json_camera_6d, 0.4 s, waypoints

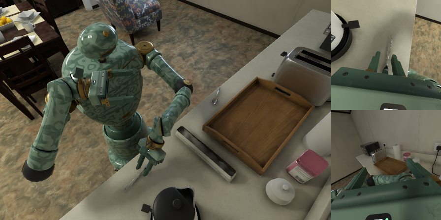R -115 -81 610, 99 -9 8, 12 79 -60, 110. L -94 243 763, -39 87 31, -72 -50 48, 32. Camera 796, -6 -61 -79
{"right": {"position": [-0.115, -0.081, 0.610], "rotation": [0.008, -0.605, -0.796, 0.118, 0.791, -0.600], "gripper": 0.110}, "left": {"position": [-0.094, 0.243, 0.763], "rotation": [-0.573, 0.031, -0.819, -0.719, -0.498, 0.484], "gripper": 0.032}}

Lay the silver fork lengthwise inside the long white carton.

{"right": {"position": [-0.115, -0.080, 0.610], "rotation": [0.009, -0.605, -0.796, 0.118, 0.791, -0.600], "gripper": 0.110}, "left": {"position": [-0.097, 0.256, 0.792], "rotation": [-0.563, 0.052, -0.825, -0.724, -0.512, 0.462], "gripper": 0.032}}
